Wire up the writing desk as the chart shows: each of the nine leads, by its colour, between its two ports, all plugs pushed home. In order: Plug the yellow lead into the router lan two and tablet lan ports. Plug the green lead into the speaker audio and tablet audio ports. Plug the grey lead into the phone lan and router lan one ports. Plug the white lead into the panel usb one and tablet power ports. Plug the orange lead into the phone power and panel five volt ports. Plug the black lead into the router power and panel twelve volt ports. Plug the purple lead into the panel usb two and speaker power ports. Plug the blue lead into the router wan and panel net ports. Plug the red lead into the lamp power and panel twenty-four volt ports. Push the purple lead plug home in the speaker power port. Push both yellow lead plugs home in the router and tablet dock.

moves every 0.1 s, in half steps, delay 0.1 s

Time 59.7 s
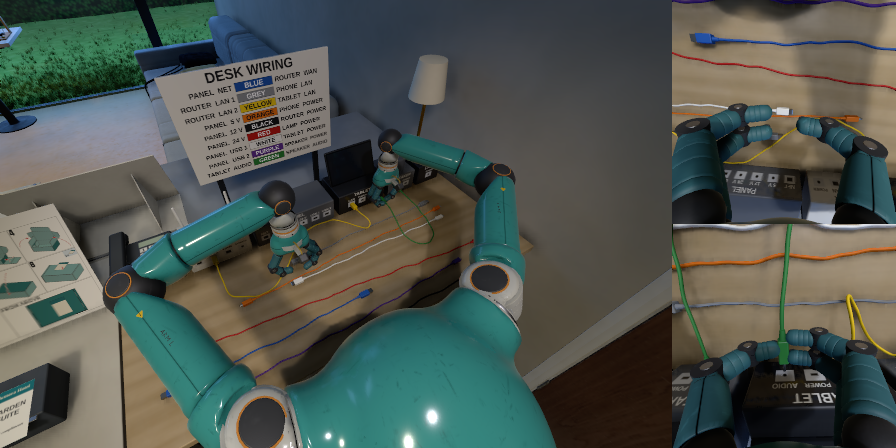C546 R537675443500600499413500451005t500488629i512510630m488510630e599623403 L474657360507600498412505452023t500521629i512481631m488481630e409616320

R488520517
R493508511
hold
hold
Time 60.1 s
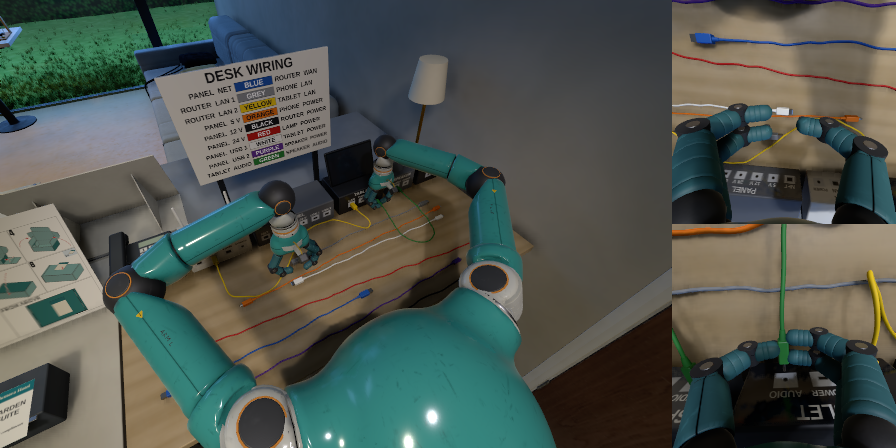C546 R535681447500600499412500453005t500488629i512510630m488510630e595626404 L474657360506600498412505452023t500521629i512481631m488481630e409616320

hold
R497500505501500502500
R494500512502498503500
R493500513
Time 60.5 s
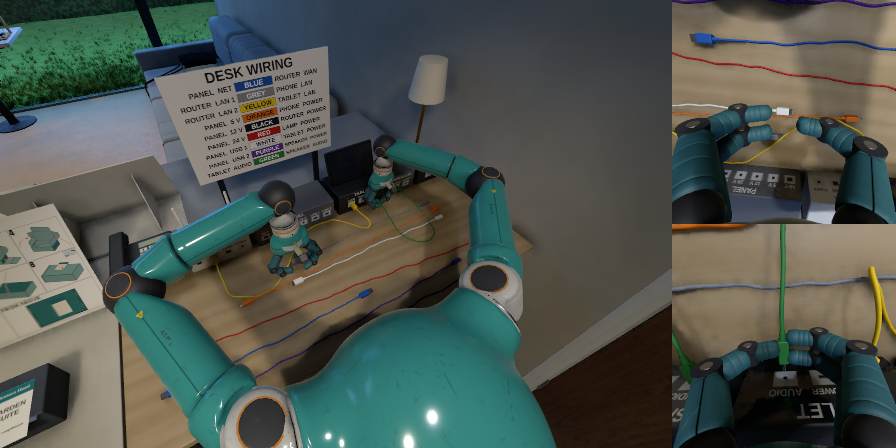C546 R535681448500600500412500452005t500488629i512510630m488510630e595626404 L474657360507600498412505452023t500521629i512481631m488481630e409616320

R494500512
R493500513
R493500513
hold
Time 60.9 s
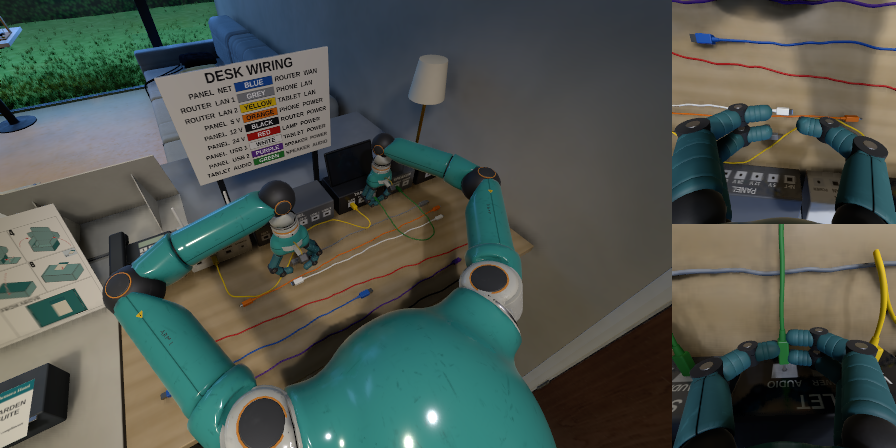C546 R533681451499600501412499452005t500488629i512510630m488510630e593626405 L474657360506600498412505452023t500521629i512481631m488481630e409616320

hold
hold
hold
R496502508
R492502516
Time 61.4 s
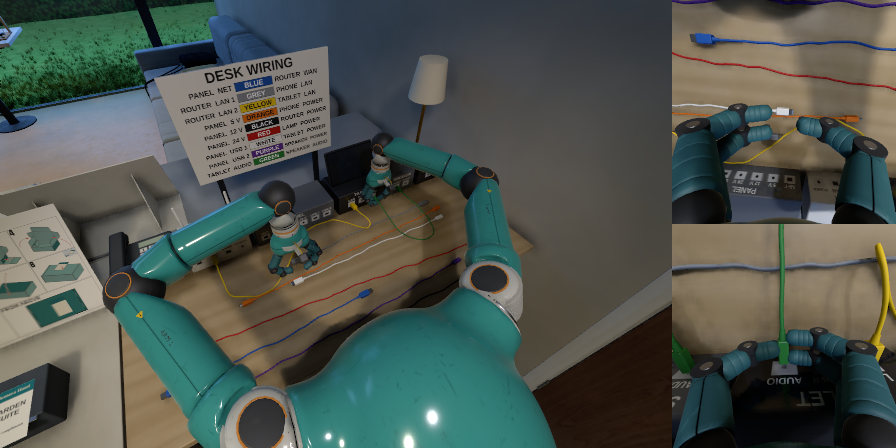C546 R533681451499600501412499452005t500488629i512510630m488510630e592627405 L474657360507600498412505452023t500521629i512481631m488481630e409616320

R490500520
R487500523
R491502517
hold
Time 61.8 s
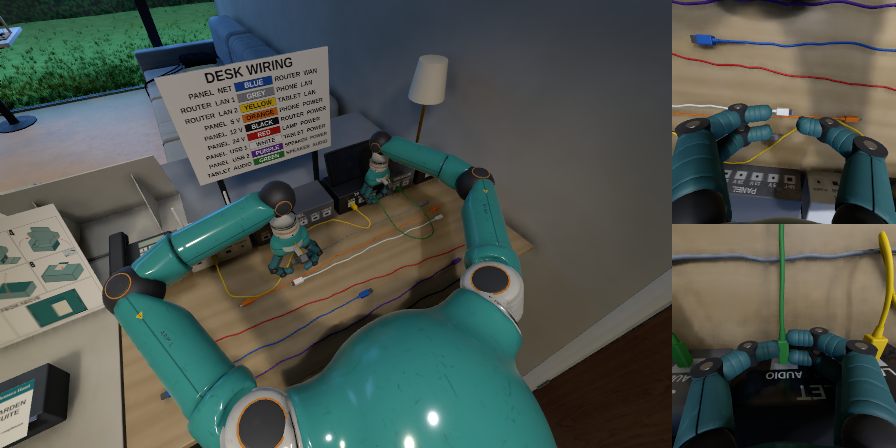C546 R532681453499600500413500451005t500488629i512510630m488510630e589627405 L474657360506600499412505452023t500521629i512481631m488481630e409616320

R496502508
R500502500
R500502503
R497502505
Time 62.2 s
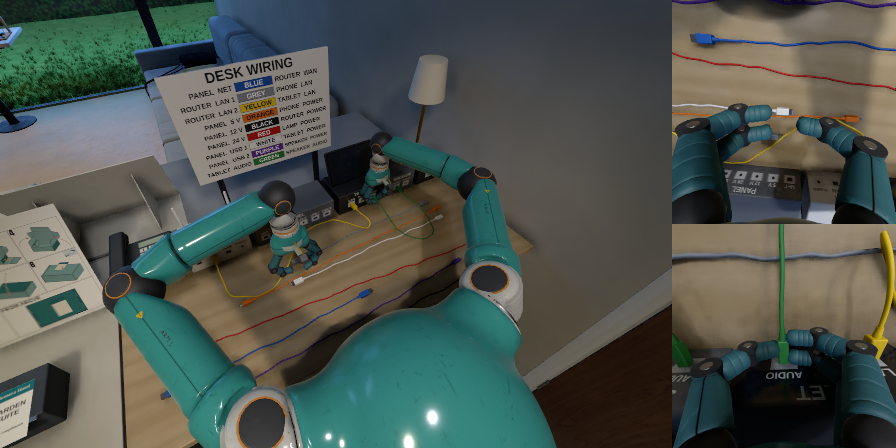C546 R532681453499600502413500451005t500488629i512510630m488510630e591627405 L474657360507600498412505452023t500521629i512481631m488481630e409616320

R495502507
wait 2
R495502509
R493502513
R492502516
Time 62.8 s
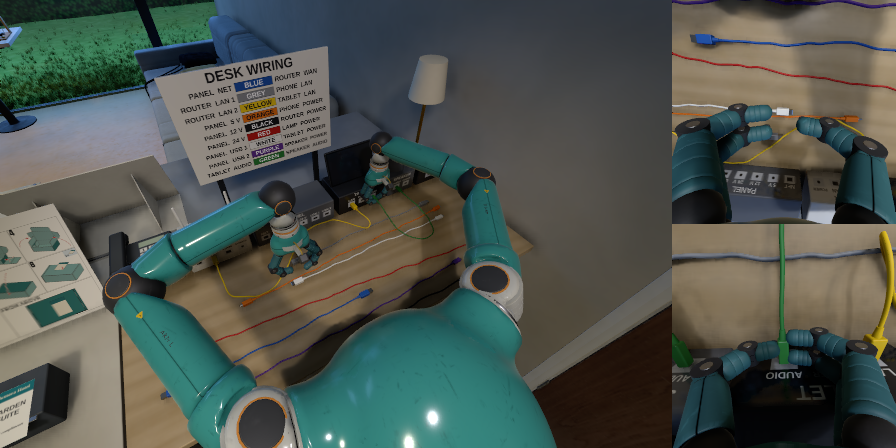C546 R532681453499600501413500451005t500488629i512510630m488510630e590627405 L474657360506600498412505452023t500521629i512481631m488481630e409616320

R491502517
hold
hold
R496502508
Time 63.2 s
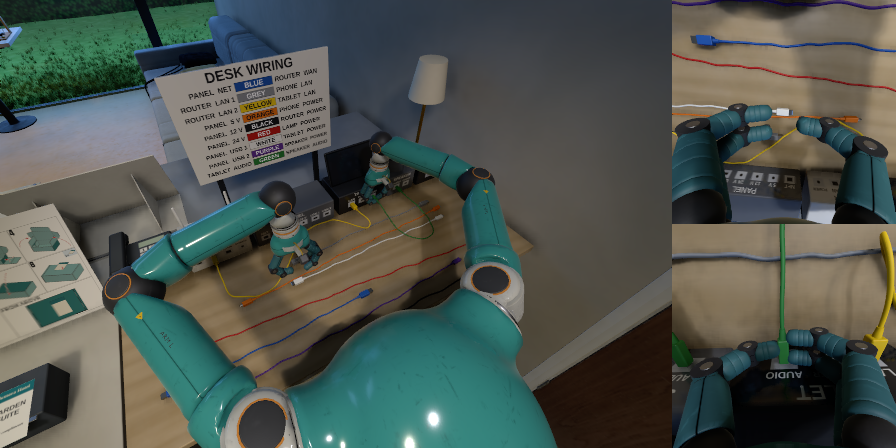C546 R532681453499600501413500451005t500488629i512510630m488510630e589627405 L474657360506600499412505452023t500521629i512481631m488481630e409616320

R500500500
R498502501
R497502505e491494502
R495502507
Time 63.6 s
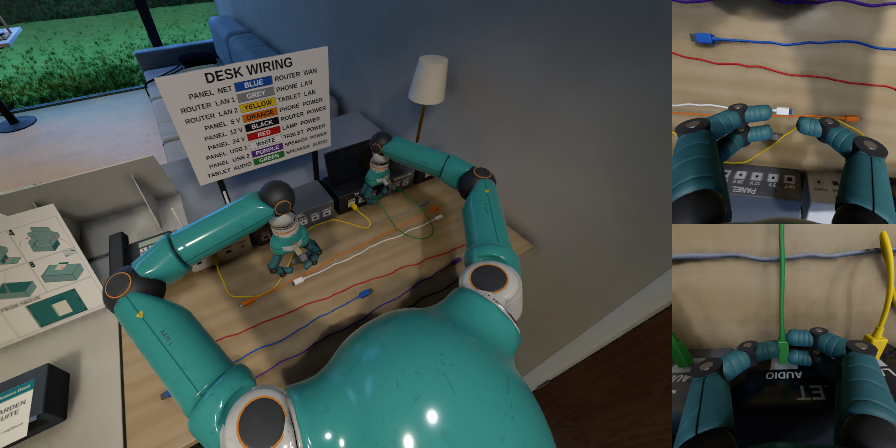C546 R532681453499600501413500451005t500488629i512510630m488510630e591627405 L474657360507600498412505452023t500521629i512481631m488481630e409616320

hold
hold
hold
Rt500509495i500492496m500493496 L498506504500486500500
R497498505t500499500i500499500m500499500 L498512507500474500500
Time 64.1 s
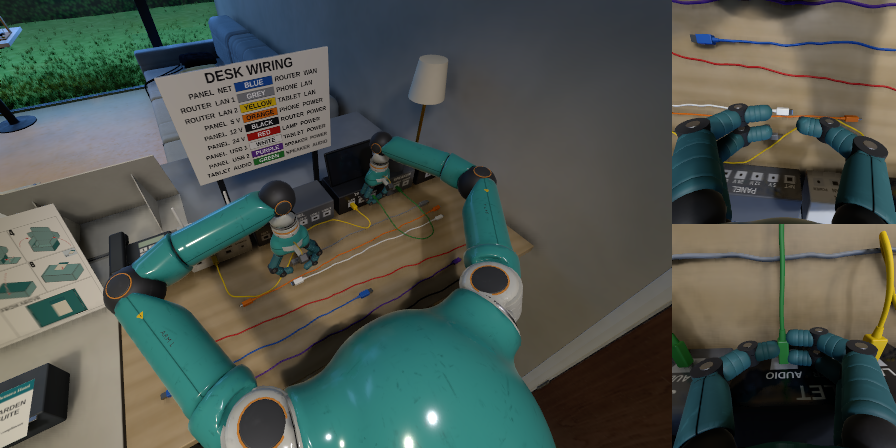C546 R532681453499600501413500451005t500488629i512510630m488510630e590626405 L474657360506600499412505452023t500521629i512481631m488481630e409616320

R498484504t500498500i500501500m500501500 L497514510498470501500
R500466503499504498500t500497500i500503500m500503500 L497514510498468501500
R502452496500514500500t500497499i500504499m500504499 L499514508500468503500
R507446489500524500500t500494500i500508500m500508500 L499514506501470502500
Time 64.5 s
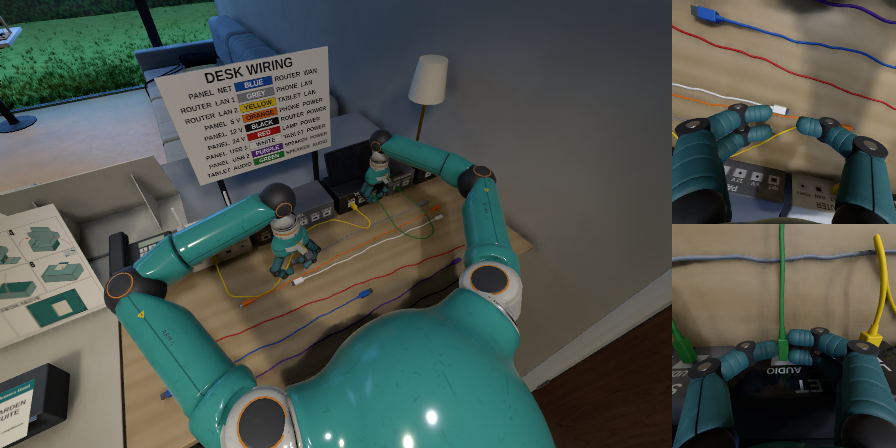C546 R532678453500600501413500452009t500485629i512511631m488511631e590625405 L473659362506600499425504434023t500521629i512481631m488481630e409616320

R513454487498532501500m500509500 L499512506500470500500
R519466488497536500500 L498514507498470501500e500496500
R528478491499538498500m500502500 L499514508500470503500
R536486497500536500500 L499512508501470502500
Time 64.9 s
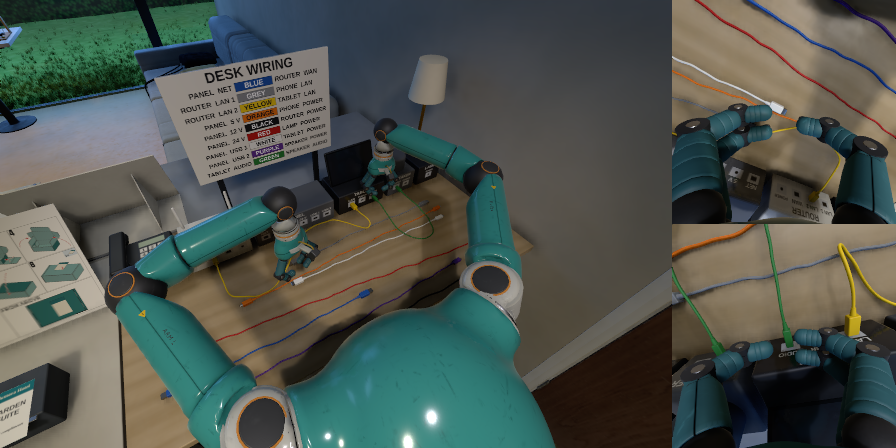C546 R535668450499600501404500472022t500480629i512518631m488520630e593621404 L473662363505600500442503419023t500521629i512481631m488481630e409616320

R540494502500536500500 L498512507500468500500
R541496504500536500500 L498512507498468501500
R541500504498536501500 L498514507498470501500
R541500504498536501500 L499512508498470501500
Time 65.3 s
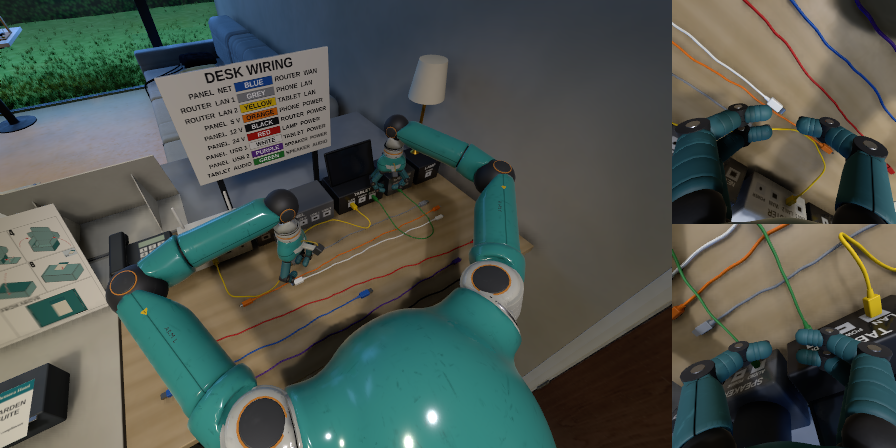C546 R543666450500600501400500499023t500479629i512519631m488520630e599620402 L473665365503600501463502407023t500521629i512481631m488481630e410617321

R539500505499538498500 L499512508498470501500
R539500505499536498500 L499512508501470502500
R541500504500536500500 L498514507501470502500
R541500504500536500500 L499514506498468501500
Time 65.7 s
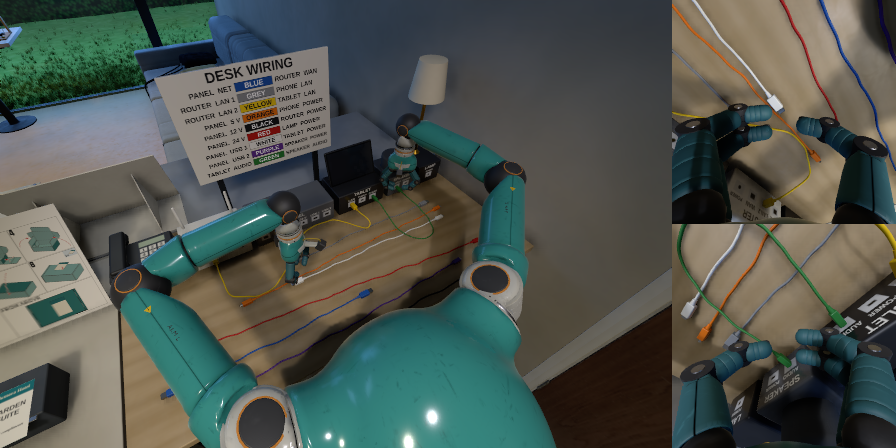C546 R552666451500600500404500527023t500479629i512519631m488520630e605619400 L472668367502600502485502401023t500521629i512481631m488481630e410617322

R541500504500536500500 L498512507498468501500
R539502505500536500500e521490488 L499512508498470501500
R539504505500536500500e522488486 L499512508498470501500
R541506504500536500500 L498512507500470500500e501500502
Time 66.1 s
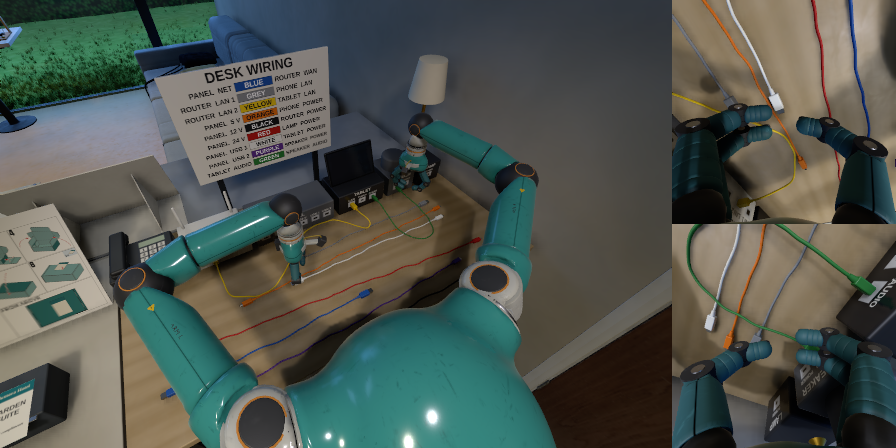C546 R561667452499600500414499552023t500479629i512519631m488520630e610618397 L472671368501600501508501400023t500521629i512481631m488481630e411618323

R538512500499536498500 L498514507500470500500e500498500
R536516500500538500500 L499510508500470500500
R534526501500536500500 L499514506497470500500
R531526501500534500500 L498512507498470501500
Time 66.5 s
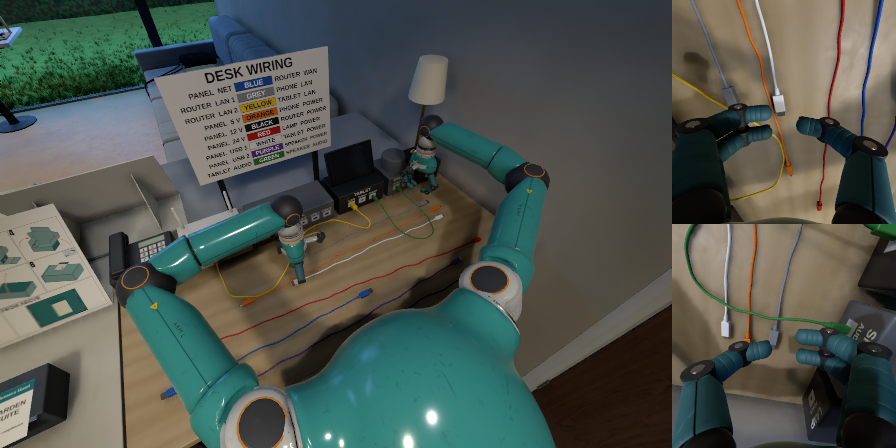C546 R569669452500600500432500574023t500479629i512519631m488520630e615617394 L472673370500600501531501405023t500521629i512481631m488481630e412618323

R526526500500528500500 L499514508498476501500
R522522498500522500500 L499514508500484500500
R513514500 L499510506500492500500
L498504501
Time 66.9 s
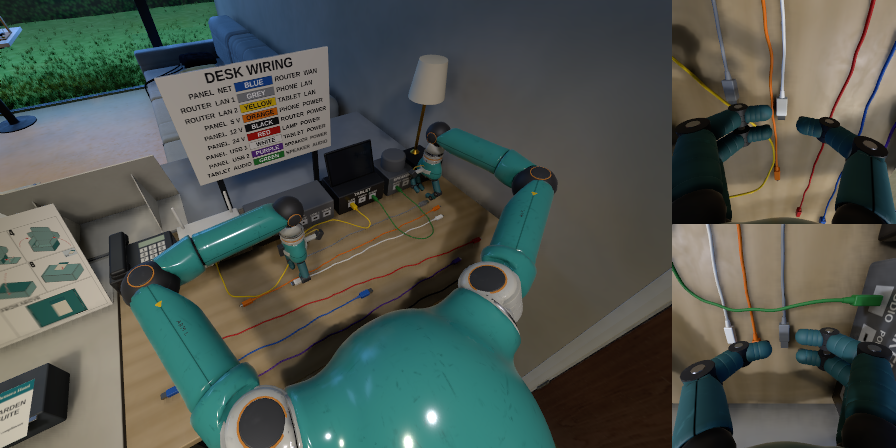C546 R575675453499600500450500587023t500479629i512519631m488520630e618618392 L471676371500600500548500412023t500521629i512481631m488481630e412620324

R500500500
hold
R500498500 L498498501
R495494504 L497486505
R486488508 L491470512500498500500
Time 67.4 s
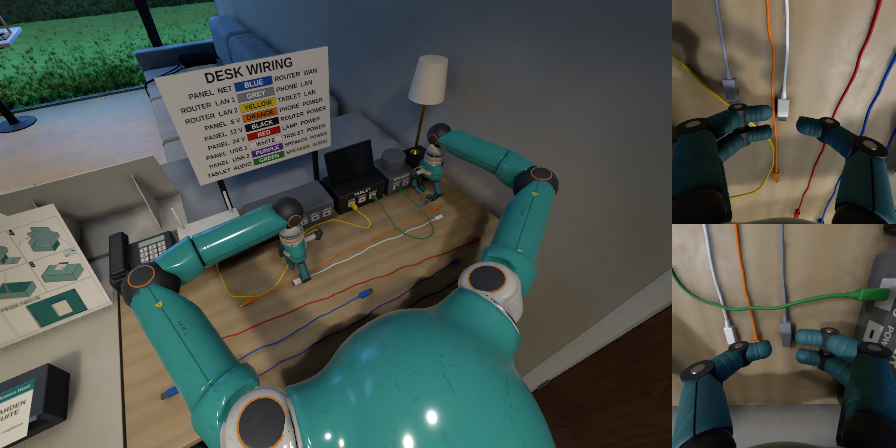C546 R575675453499600500451500587023t500479629i512519631m488520630e619618392 L471677372500600500548500413023t500521629i512481631m488481630e412620324

R480482513 L484456522
R475478517 L478452533
R474476518 L469466545500498500500
R474476518 L462484552
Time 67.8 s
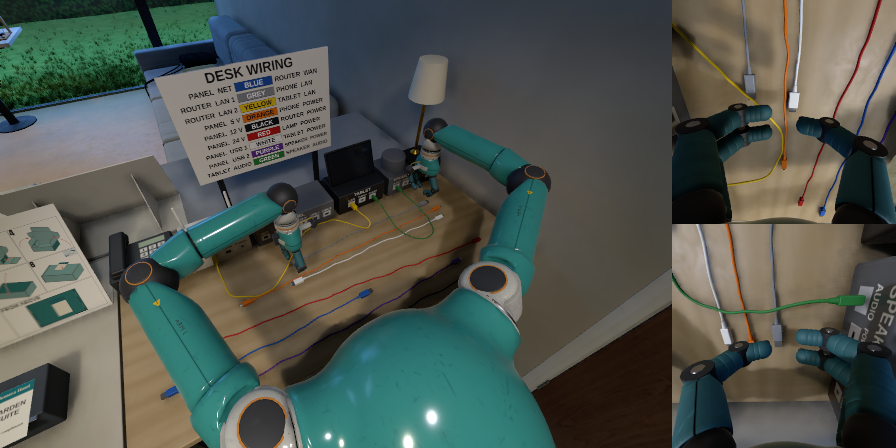C546 R572671455499600500451500587023t500479629i512519631m488520630e615618395 L468668376500600500549500413023t500521629i512481631m488481630e413616325

R477480516 L465496550e510494510
R481482512 L474498538
R491490507502502499500 L486500521
hold
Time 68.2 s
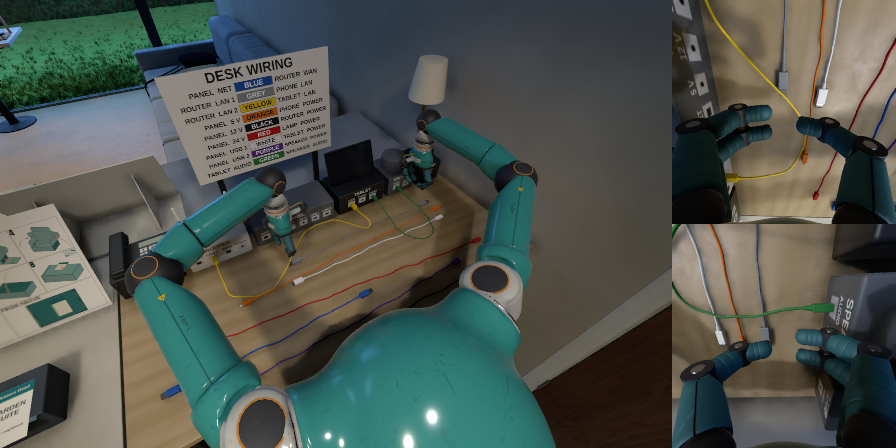C546 R567667459499600500451500587023t500479629i512519631m488520630e609618398 L461666386500600499550499413023t500521629i512481631m488481630e416615327

R500500500500500500500 L500500500
hold
B499499500
B491496500
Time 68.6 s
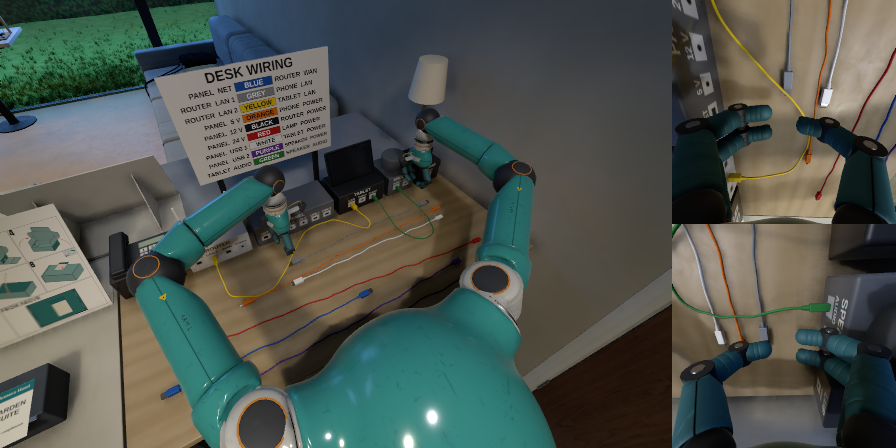C546 R566666459500600500451500587023t500479629i512519631m488520630e608618398 L460666387500600499550500413023t500521629i512481631m488481630e416615327

B478489500
B466482501
B460479501
B463481500
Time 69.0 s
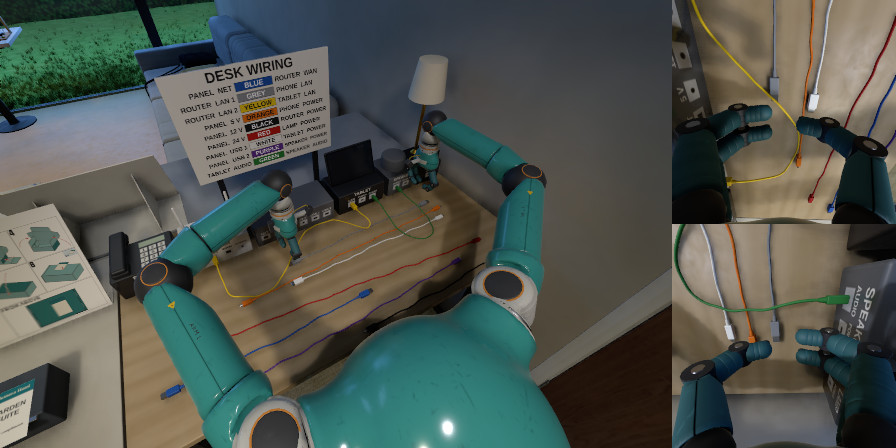C546 R573667454500600500451500587023t500479629i512519631m488520630e616618393 L467667382500600499550499414023t500521629i512481631m488481630e424615322

B473487500
B488494500
hold
hold
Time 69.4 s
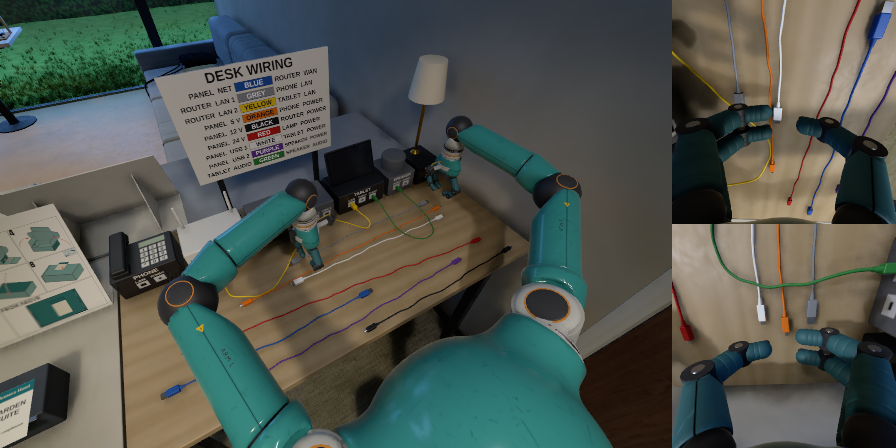C546 R586666446499600500451499587023t500479629i512519631m488520630e627618385 L480666374499600500550500414023t500521629i512481631m488481630e435615314

hold
hold
hold
hold
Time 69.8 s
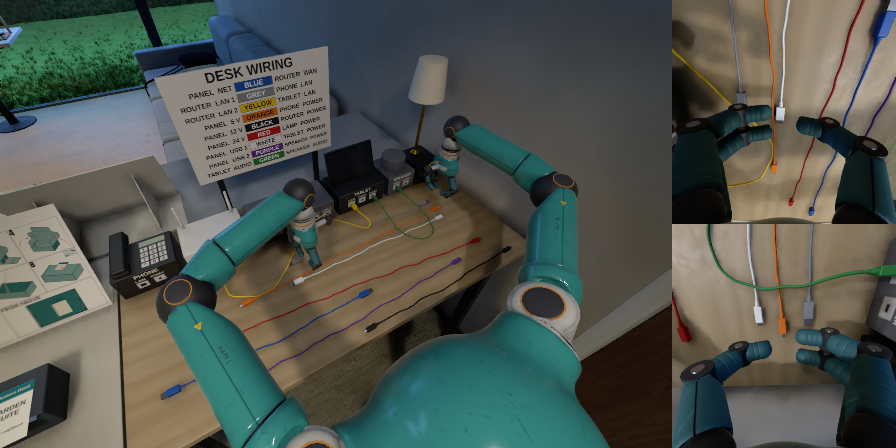C546 R585666447500600500451500587023t500479629i512519631m488520630e627618386 L479666375500600500550500414023t500521629i512481631m488481630e434615315

hold
R494506505 L490500513
R486514508 L478500530
R475522514 L466506547500498500500
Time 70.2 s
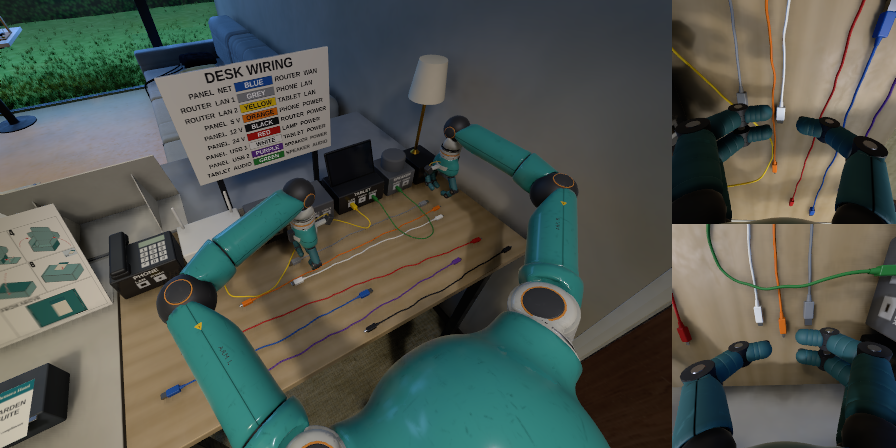C546 R584667447500600500451500587023t500479629i512519631m488520630e626618386 L478666376500600500550500414023t500521629i512481631m488481630e435616315

R472526519 L459514558
R472528519 L464532551
R475526517 L473546537
R481518512 L484544522503498500500
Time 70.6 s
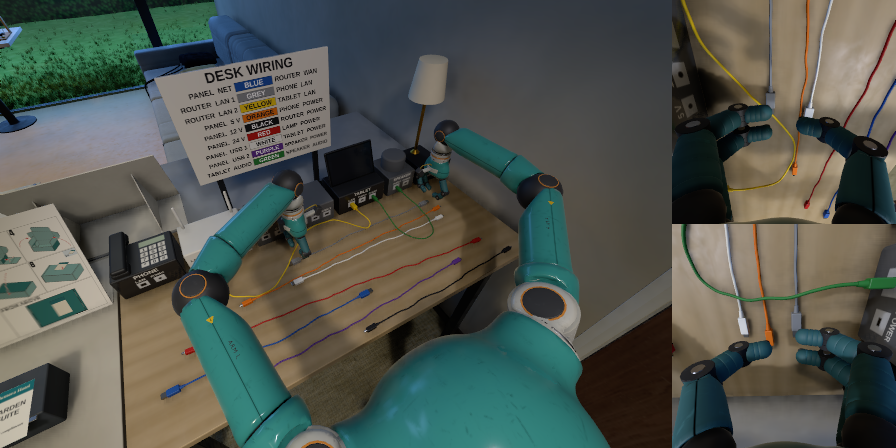C546 R579672451500600500451500587023t500479629i512519631m488520630e620621389 L470670386500600499551499414023t500521629i512480631m488481630e439618319

R486512508 L490534513
R492508503 L495518507
hold
R500500500
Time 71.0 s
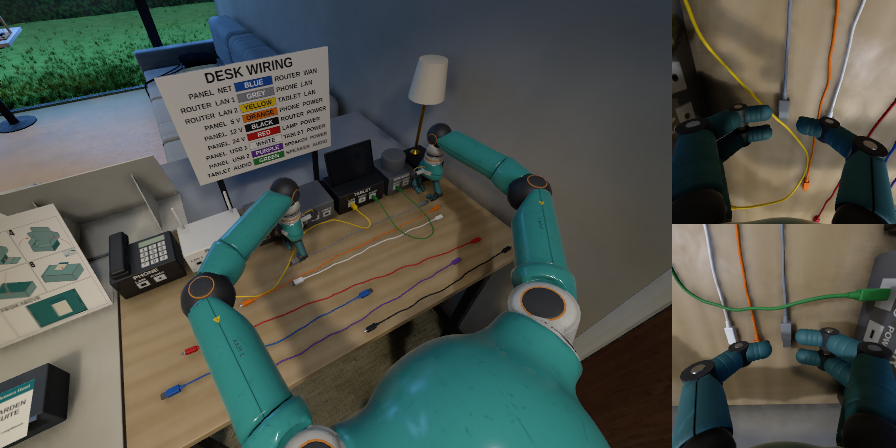C546 R575675453500600500451500587023t500479629i512519631m488520630e617623391 L468677390500600500552500414023t500521629i512481631m488481630e440623320

hold
hold
hold
R498510501 L513510507
R497522502 L527522515
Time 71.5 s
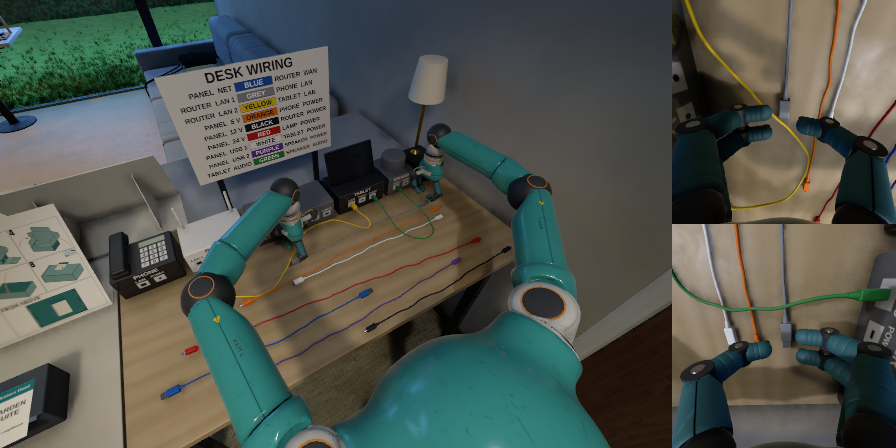C546 R575675453500600500451500587023t500479629i512519631m488520630e617623391 L468677390500600500552500415023t500521629i512480631m488481630e440623320

R497534502 L527534515e522510518
R497536502500502500500 L516540510
R498532501 L500538500
R500528500 L485534491
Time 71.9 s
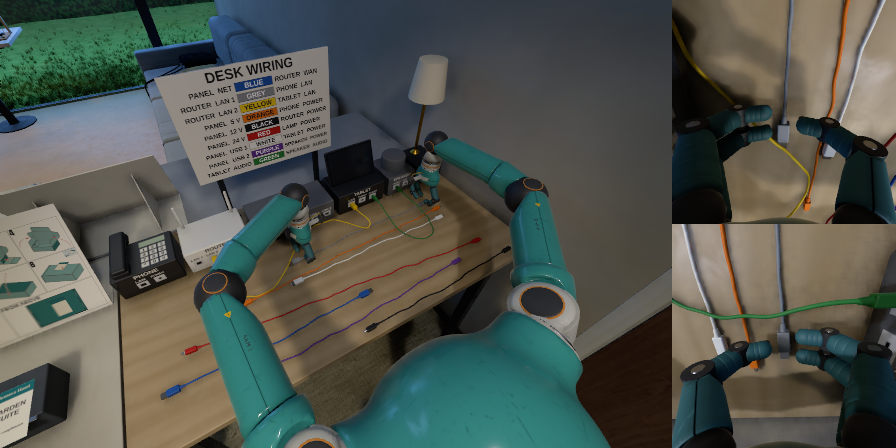C546 R575682453500600500452500588023t500479629i512519631m488520630e616625391 L473685393500600500552500414023t500521629i512481631m488481630e443625323

R500520500 L477522487
R500514500 L477510487
R500508500 L487502490
L495500497
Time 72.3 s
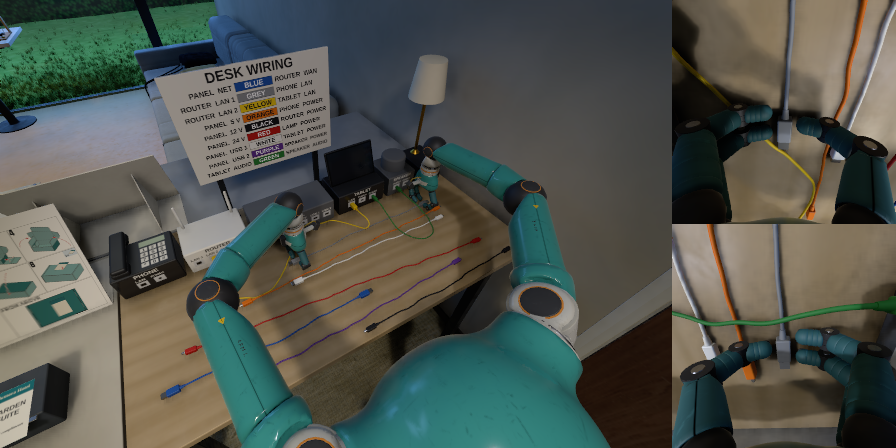C546 R575686453500600500452500588023t500479629i512519631m488520630e616627391 L468689390500600500552500415023t500521629i512480631m488481630e440628321

L500500500
hold
Rt500505500i500496500m500496500 Lt500495500i500504500m500504500
Rt500506500i500495500m500495500 Lt500494500i500505500m500505500
Ri500495500 Li500505500
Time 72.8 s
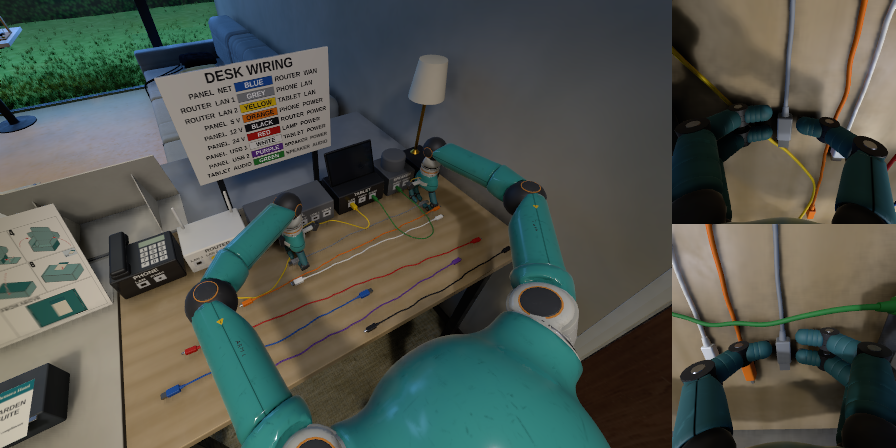C546 R575687453500600500452500588022t500480629i512519631m488519630e616628391 L468689390500600500552500414022t500520629i512481631m488481630e439628320

Rt500503500i500495500m500495500 Lt500496500i500505500m500505500
Rt500502500i500495500m500495500 Li500505500m500505500
Rt500499500i500495500m500498500 Lt500502500i500505500m500501500
Rt500498500i500495500m500501500 L500502500t500499499i500502499m500502499
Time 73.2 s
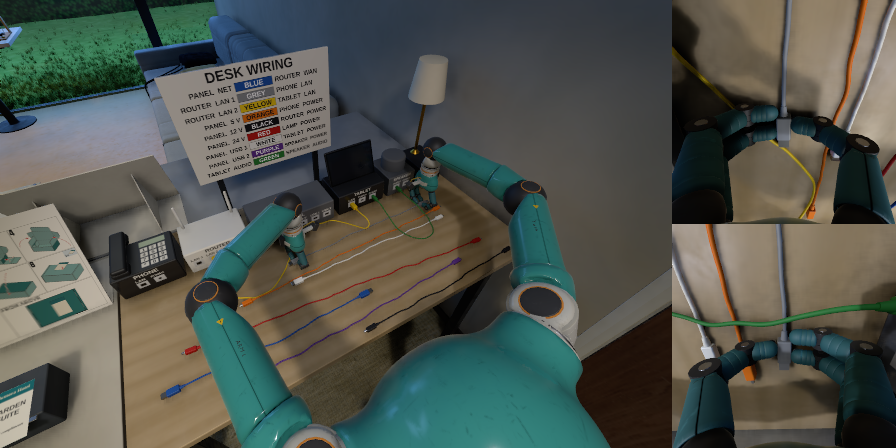C546 R575687453500600500452500588011t500485629i512513631m488514631e616628391 L468689390500600500552500414012t500515630i512486631m488486631e439628320

R500500500i500495500 Lt500491494i500507495m500507495
Ri500494500 Lt500483490i500513492m500514492
Rt500503499i500498499m500498499 Lt500483489i500514491m500515492
Rt500508496i500496496m500493497 Li500513493
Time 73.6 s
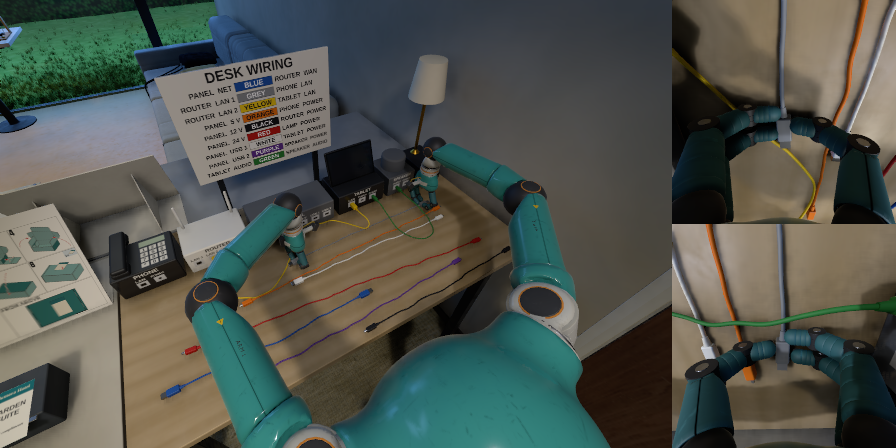C546 R575686453500600500452500588011t500483629i512508631m488514631e616627391 L468689390500600500552500414008t500514628i512489629m488488630e439628320

Rt500510495i500495495m500492496 Lt500484489
Rt500508496i500494495m500494497 L500500500t500483489i500513493m500515492
Rt500510496i500491495m500492497
Rt500511494i500489494m500491496
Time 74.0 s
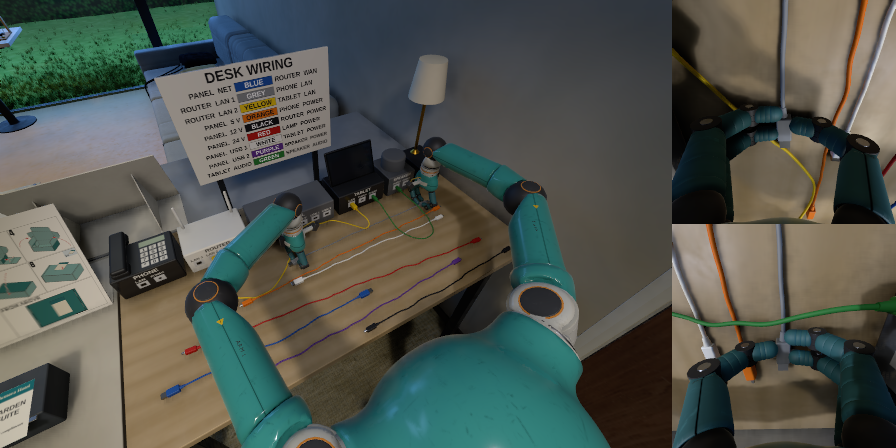C546 R575686453500600500452500588008t500485629i512509631m488512630e616627391 L468689390500600500552500414008t500514629i512490629m488488630e439628320

Rt500512493i500488493
Rt500513493m500490495
hold
L501500502
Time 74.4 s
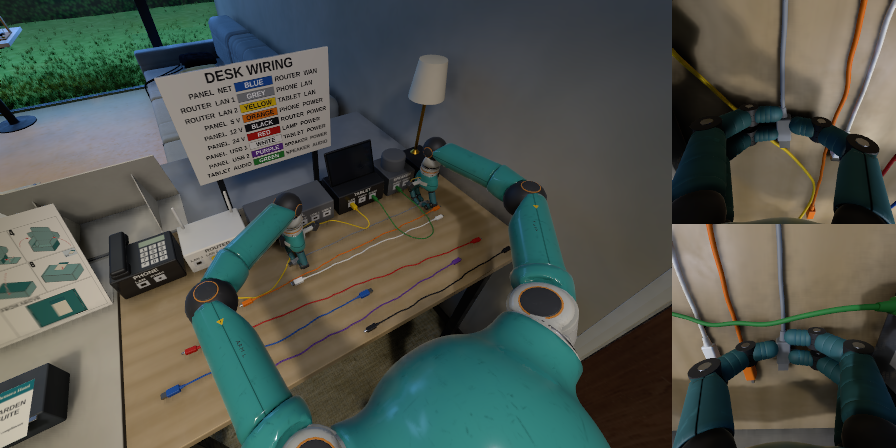C546 R575686453500600500452500588007t500486629i512508631m488512630e616627391 L468689390500600500552500414007t500514629i512490629m488488630e439628320

L513498507
L525494516
L534494521
R500498500 L533492520
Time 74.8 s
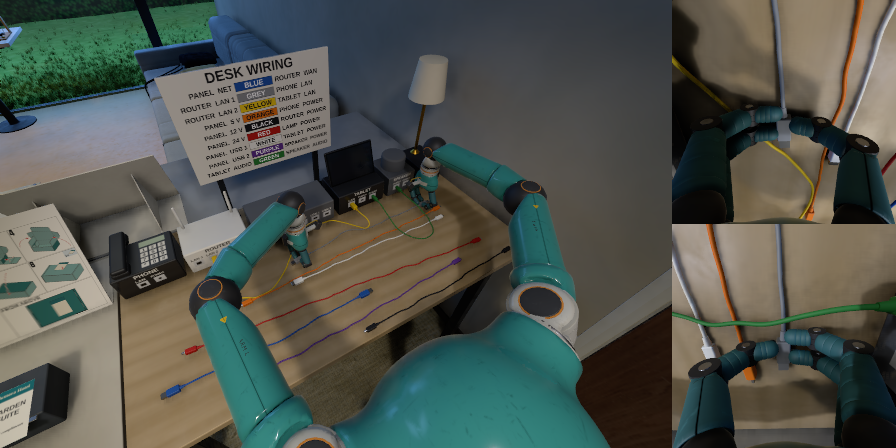C546 R575686453500600500452500588007t500486629i512509631m488512630e616627391 L471688391500600500552500414007t500514629i512490630m488488630e442628322

R500486500 L520480512
R500468500 L507464505
R503446495 L503446495
R509436485 L505434483e492460493
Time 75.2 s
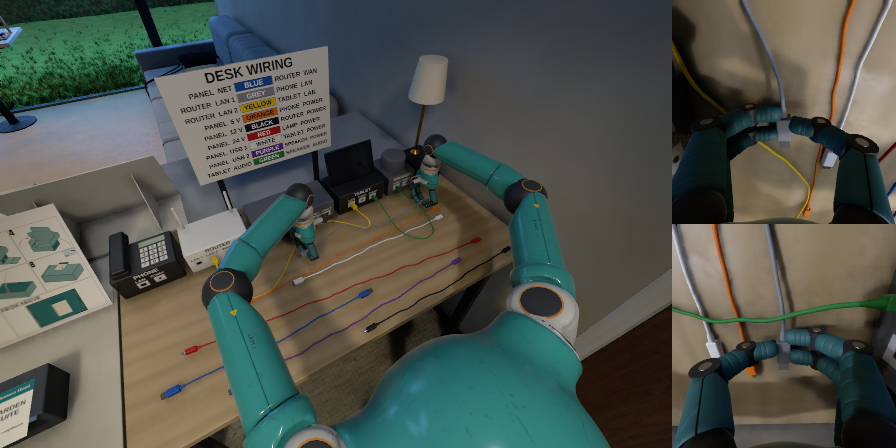C546 R575683453500600500452500588007t500486629i512509631m488512630e616626391 L476684394500600500552500414007t500513629i512490630m488488630e446626325

R522440460e545466483 L514438456i500514492m500516491e474460480
R533454436e570464466 L523452429e460472468
R541464422t500513492i500486491m500488494e581466457 L526464413e453476463
R543472418t500515490i500485490m500487493 L528470409e458478462
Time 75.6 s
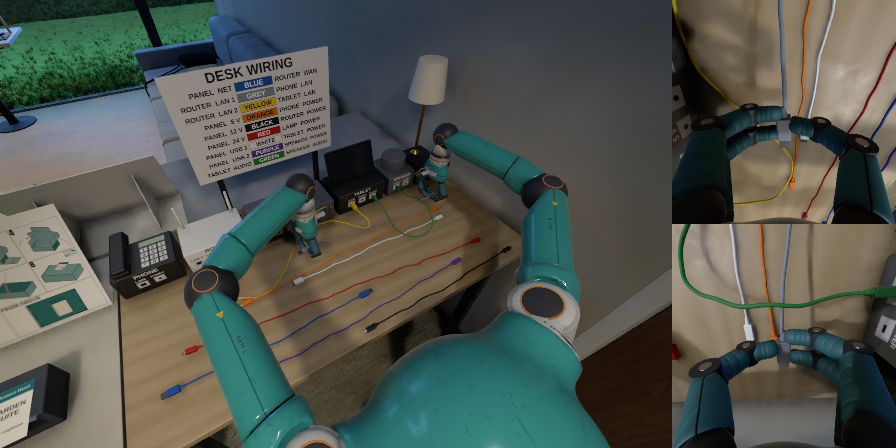C546 R579671445500600501452499588007t500486629i512509632m488512630e626619387 L478671386500600501552501414007t500513629i512490630m488488631e440619320

R545474419t500516489i500484489m500486492 L531472410497500500500
R544474420t500517488i500483488m500485491 L529474411
R539476426 L526476416
R535480434 L524480423
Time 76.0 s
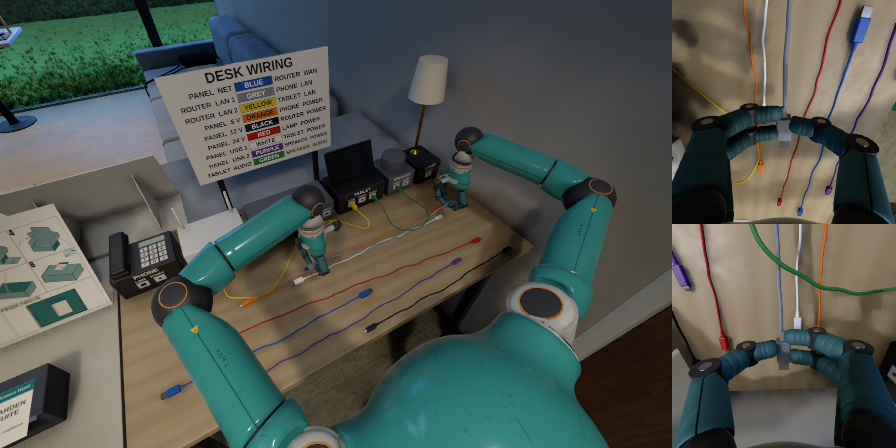C546 R589665428500600501452499588007t500486629i512509631m488512630e642614375 L485665366499600501552501414007t500513629i512490630m488488631e432614312

R528484448 L520484441
R522488460 L515488455
R513494477t500516489i500484489m500486492 L509494475
Rt500512492i500487492m500489494
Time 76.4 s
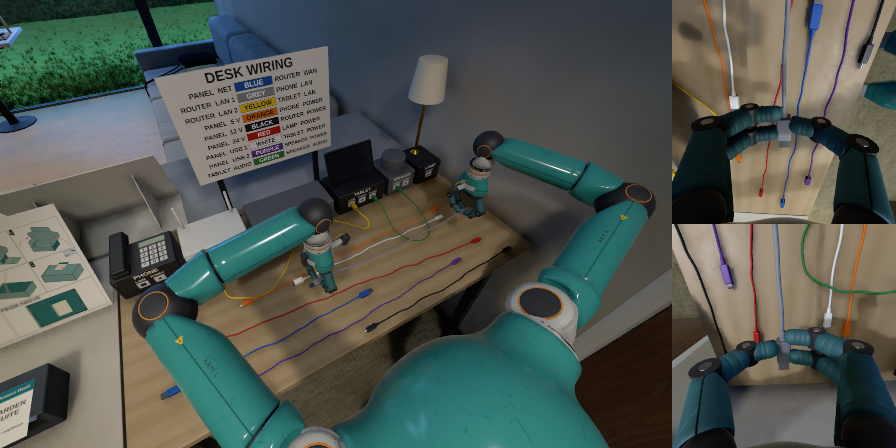C546 R595661416500600501452499588007t500486629i512509631m488512630e650609366 L489661352499600501552501414007t500513629i512490630m488488631e429612308

hold
R500500503 L500500503499500498500
L500500500
hold
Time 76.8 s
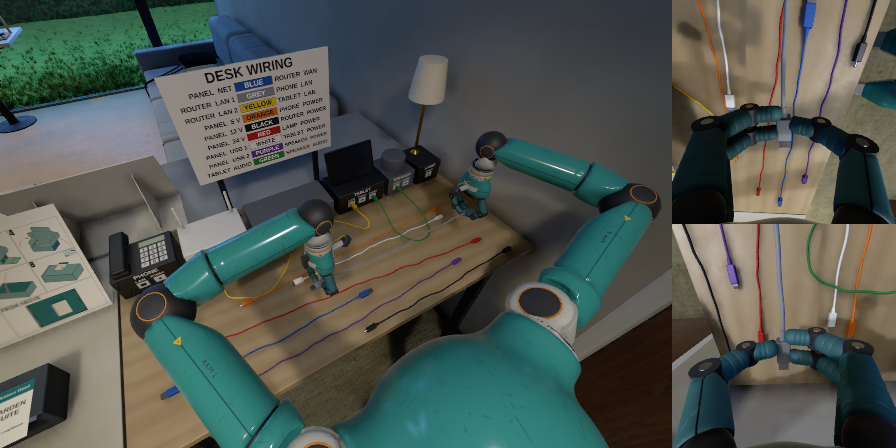C546 R596661415500600500452500588007t500486629i512508632m488512630e651609365 L489661352500600500552500414007t500513629i512490630m488488631e429612307

hold
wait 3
B502503500
B504508500
B506513500
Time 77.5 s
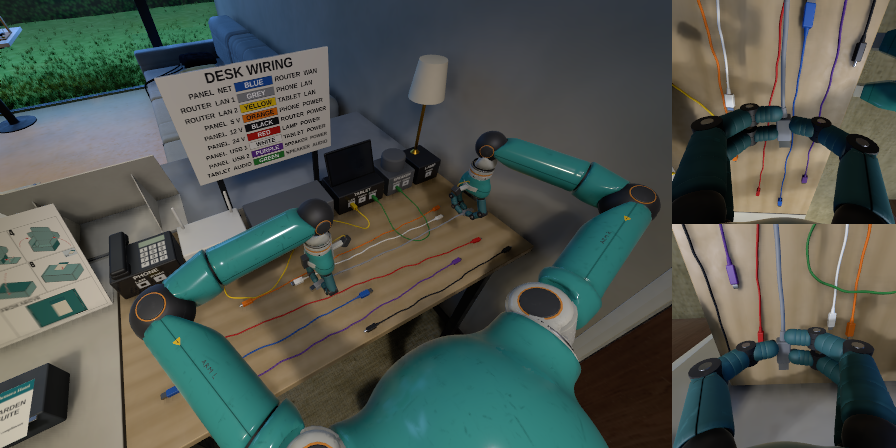C546 R595661415500600500452500588007t500486629i512508632m488512630e650609365 L488661352500600500552500414007t500513629i512490630m488488631e428612307

B509517500
B511521500
B513525500
B514529501
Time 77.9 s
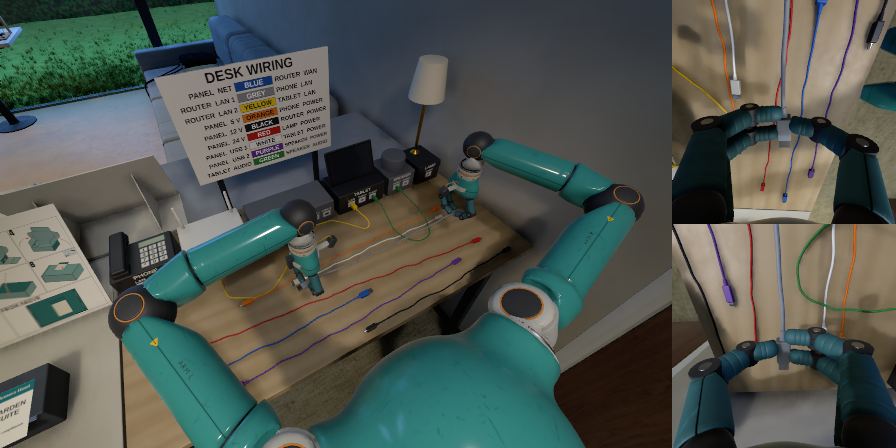C546 R586661415500600500452500588007t500486629i512508632m488512630e642609365 L479661351500600500552500414007t500513629i512490630m488488631e420612307

B516532501
B517534500
B518535500
B518537500
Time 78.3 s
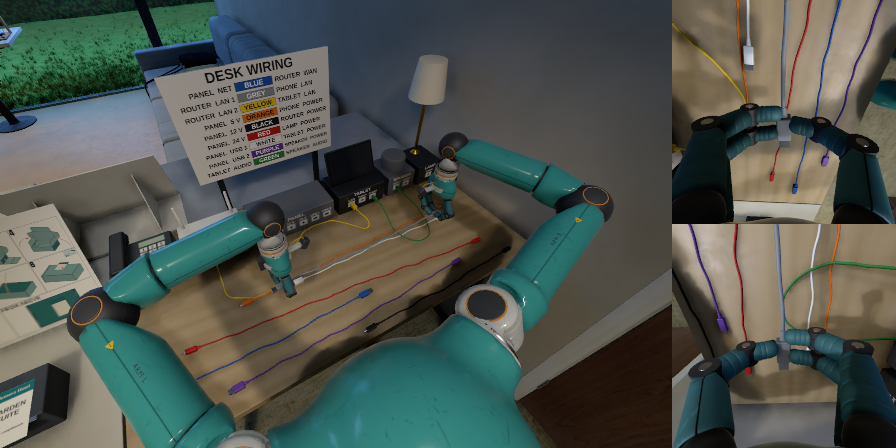C546 R570661414500600500452500588007t500486629i512508632m488512630e627609364 L463661350500600500552500415007t500513629i512490630m488488631e405612306

B519537500
B519537500
B518536501
B517534501
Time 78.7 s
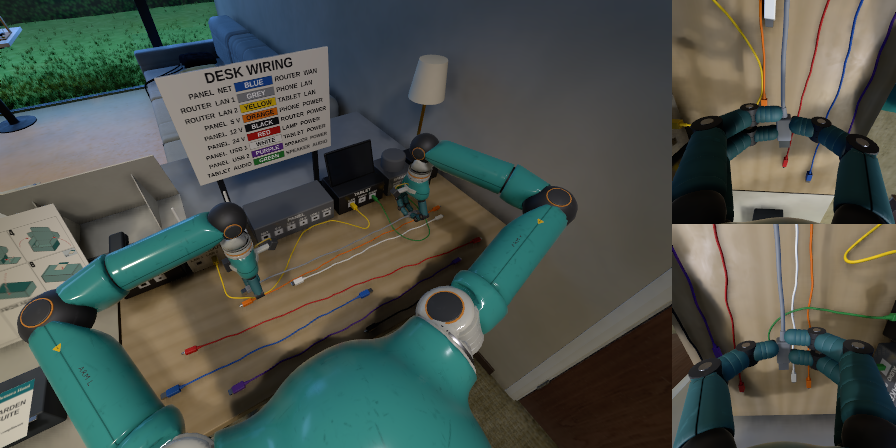C546 R551661413500600500452500587007t500486629i512508632m488512630e609609363 L445661350500600500552500415007t500513629i512490630m488488631e387612305

B516532500
B514529500
B513526500
B511522500
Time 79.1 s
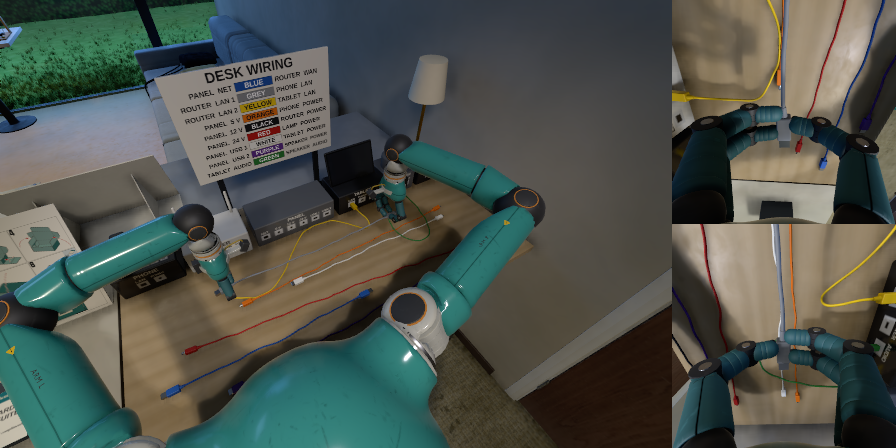C546 R536661412500600500451500587007t500486629i512508632m488512630e593609363 L430661349500600500552500415007t500513629i512490630m488488631e371612304

B509517500
B506513501
B504508500
B502504500
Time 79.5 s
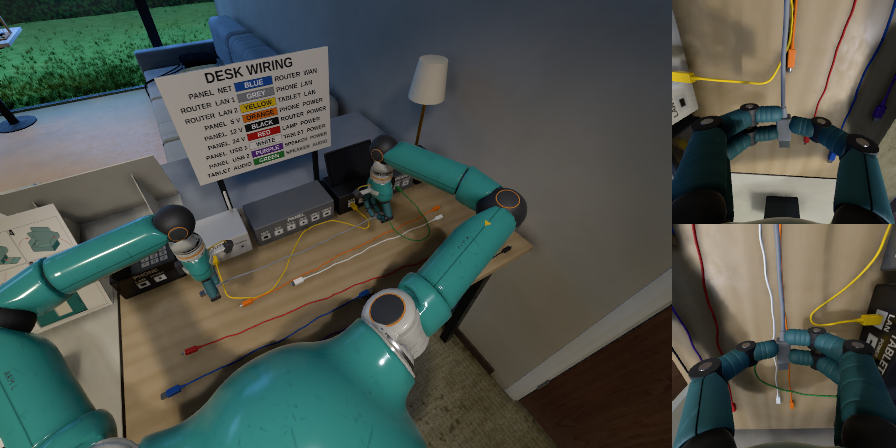C546 R528661412500600500451500587007t500486629i512508632m488512630e584609362 L422661348500600500552500415007t500513629i512490630m488488631e362612304

hold
hold
hold
hold
